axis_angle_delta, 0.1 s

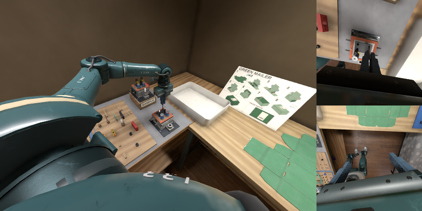R 367 -310 493, 0 0 -100, 0 -100 0, 110. L 519 345 147, 0 1 -100, 97 -26 0, 5. Base. Head 38 42. Camera 95 52 582, 58 46 -67, 62 -79 0

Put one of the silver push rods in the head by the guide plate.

left position: 0.0 0.0 -0.8; rotation: 0.53 -0.72 0.46 0.1; gripper: 0.0
base: 0.0 0.0 0.0
head: -0.1 0.0
